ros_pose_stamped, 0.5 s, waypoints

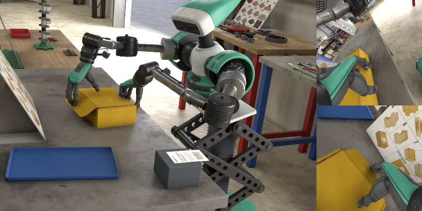R 628 15 84, -31 -13 -94, 87 37 -33, 96, tips 15 -12 123, 21 106 124, 4 107 125, -12 107 122, -28 103 103. L 445 48 53, 4 -9 -100, -24 97 -10, 55, tips 15 -11 124, 24 -82 126, 6 -82 125, -10 -40 66, -21 -39 59. Base. Camera 1019 1712 688, -36 -87 -34, -93 35 9
right_pose: {position: {x: 0.6276, y: 0.0146, z: 0.0836}, orientation: {x: -0.544, y: -0.822, z: 0.140, w: 0.095}}
right_gripper: {position: 0.0960}
right_thumb: {thumb_x: 0.0152, thumb_y: -0.0125, thumb_z: 0.1228}
right_index: {index_x: 0.0211, index_y: 0.1061, index_z: 0.1240}
right_middle: {middle_x: 0.0044, middle_y: 0.1070, middle_z: 0.1253}
right_ring: {ring_x: -0.0124, ring_y: 0.1071, ring_z: 0.1218}
right_little: {little_x: -0.0279, little_y: 0.1031, little_z: 0.1029}
left_pose: {position: {x: 0.4455, y: 0.0483, z: 0.0534}, orientation: {x: -0.121, y: 0.991, z: -0.047, w: 0.016}}
left_gripper: {position: 0.0554}
left_thumb: {thumb_x: 0.0153, thumb_y: -0.0115, thumb_z: 0.1244}
left_index: {index_x: 0.0240, index_y: -0.0816, index_z: 0.1258}
left_middle: {middle_x: 0.0061, middle_y: -0.0822, middle_z: 0.1253}
left_ring: {ring_x: -0.0100, ring_y: -0.0403, ring_z: 0.0663}
left_little: {little_x: -0.0214, little_y: -0.0394, little_z: 0.0593}
base: {forward: 0.0000, left: 0.0000, turn_left: 0.000}

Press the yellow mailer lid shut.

right_pose: {position: {x: 0.6526, y: 0.0187, z: 0.0683}, orientation: {x: -0.534, y: -0.806, z: 0.210, w: 0.143}}
right_thumb: {thumb_x: 0.0153, thumb_y: -0.0118, thumb_z: 0.1231}
right_index: {index_x: 0.0213, index_y: 0.1061, index_z: 0.1245}
right_middle: {middle_x: 0.0035, middle_y: 0.1055, middle_z: 0.1260}
right_ring: {ring_x: -0.0124, ring_y: 0.1076, ring_z: 0.1217}
right_little: {little_x: -0.0281, little_y: 0.1041, little_z: 0.1027}
left_pose: {position: {x: 0.4454, y: 0.0478, z: 0.0502}, orientation: {x: -0.121, y: 0.992, z: -0.043, w: 0.011}}
left_gripper: {position: 0.0552}
left_thumb: {thumb_x: 0.0153, thumb_y: -0.0116, thumb_z: 0.1244}
left_index: {index_x: 0.0241, index_y: -0.0817, index_z: 0.1258}
left_middle: {middle_x: 0.0061, middle_y: -0.0812, middle_z: 0.1253}
left_ring: {ring_x: -0.0107, ring_y: -0.0401, ring_z: 0.0669}
left_little: {little_x: -0.0207, little_y: -0.0395, little_z: 0.0594}
base: {forward: 0.0001, left: 0.0001, turn_left: 0.000}
